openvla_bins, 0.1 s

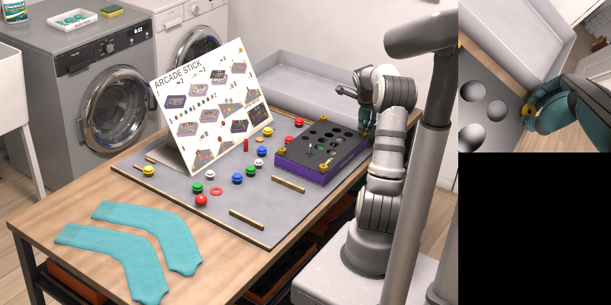R 415 -71 1813, -16 90 41, 63 -23 74, 18, tips 13 24 104, 18 55 105, 3 54 104. Base. Camera 1023, 1 -83 -55

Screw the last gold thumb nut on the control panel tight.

128 128 128 127 165 153 9 128 128 128 128 128 128 128 128 128 128 128 128
